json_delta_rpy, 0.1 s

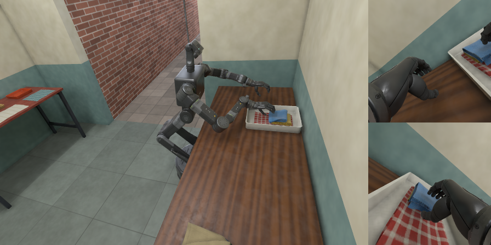R 614 13 65, 60 4 -80, 80 -1 60, 52, tips 15 13 124, 21 80 125, 4 81 126, -13 81 122, -28 83 109. L 572 230 113, 50 -5 -87, -87 0 -50, 59, tips 15 -10 125, 21 -84 126, 4 -84 126, -13 -84 122, -27 -86 109. Base. Camera 499 -1392 986, -32 75 -58, 94 30 -13

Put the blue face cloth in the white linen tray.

{"right": {"position": {"x": -1.4, "y": -0.2, "z": 0.6}, "rotation": {"roll": 0.3, "pitch": 0.7, "yaw": 0.0}, "grip": 0.59, "thumb": {"thumb_x": 0.5, "thumb_y": -1.6, "thumb_z": 0.0}, "index": {"index_x": 0.0, "index_y": 1.6, "index_z": 0.0}}}
